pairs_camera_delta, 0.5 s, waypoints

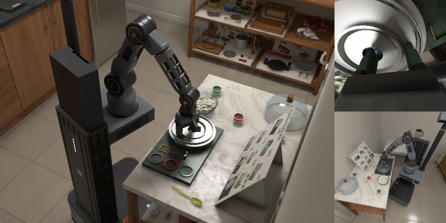R 83 86 1677, -5 77 63, -84 30 -44, 62. Base. Camera 1222, 2 -76 -65

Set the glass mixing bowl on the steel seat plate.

position x=+18 y=-50 z=+7 rotation rx=-6.0 ry=-1.7 rz=-4.4 grip=-3 | base forward=+0 left=+0 turn_left=+0.0
